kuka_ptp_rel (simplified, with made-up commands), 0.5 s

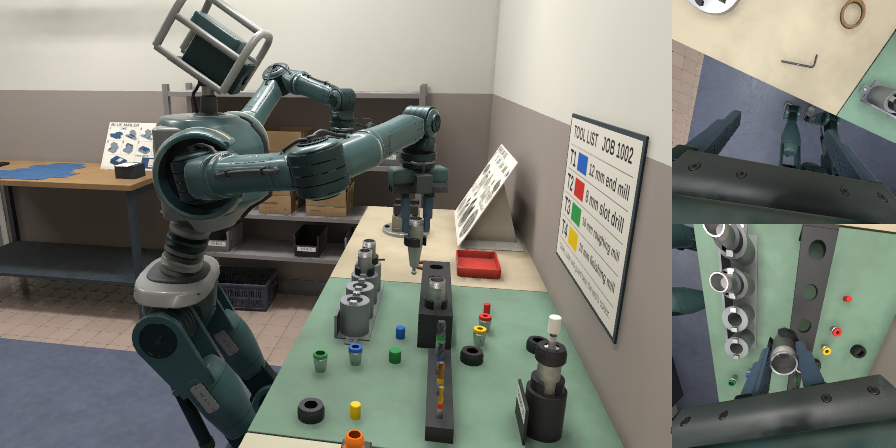R joints 102 44 -88 96 -80 99 -44, 475 -207 211, 0 0 -100, 99 12 0, 32. L joints -27 127 42 126 122 -78 54, 341 239 231, 0 0 -100, 0 -100 0, 110. Torso joints 395. Base. Camera 286 -1251 512, 2 96 -27, 100 -3 0

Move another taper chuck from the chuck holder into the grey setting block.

R: PTP_REL {A1 2.55, A2 3.64, A3 -0.48, A4 11.25, A5 3.06, A6 -0.65, A7 28.16}
R: GRIP(0.0)
